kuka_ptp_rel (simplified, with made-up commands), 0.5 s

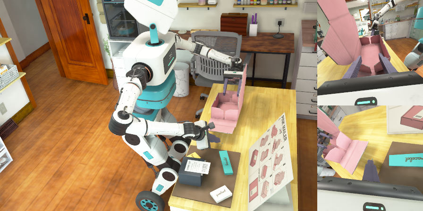R joints 88 83 -114 116 -67 28 0, 435 -241 816, 37 62 -70, 29 -79 -54, 0. L joints 32 53 -45 86 -43 66 -93, 450 133 854, 1 -97 -24, -100 0 -1, 67. Torso joints 304. Base. Camera 641 -1372 1846, -33 75 -57, 94 33 -11

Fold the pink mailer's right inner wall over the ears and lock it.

R: PTP_REL {A1 4.04, A2 1.27, A3 3.12, A4 6.28, A5 -6.71, A6 3.65, A7 12.81}
R: GRIP(0.4)
L: PTP_REL {A1 0.04, A2 -0.03, A3 -0.03, A4 0.00, A5 -0.04, A6 -0.02, A7 0.05}
L: GRIP(65.4)
